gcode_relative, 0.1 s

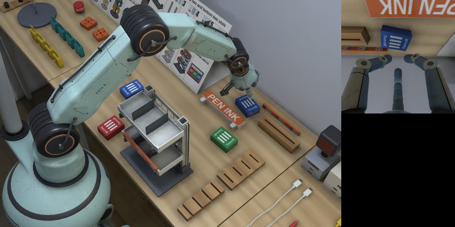R 647 -141 953, 40 -3 -92, 47 87 18, 30, tips 0 -23 147, 20 11 147, -20 11 147. Base. Camera -186 -728 2062, 39 48 -79, 77 -64 -1

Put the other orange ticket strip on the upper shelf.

G91 G1 X6.3 Y-22.4 Z-4.5 A-0.7 B1.6 C0.0 S29.8
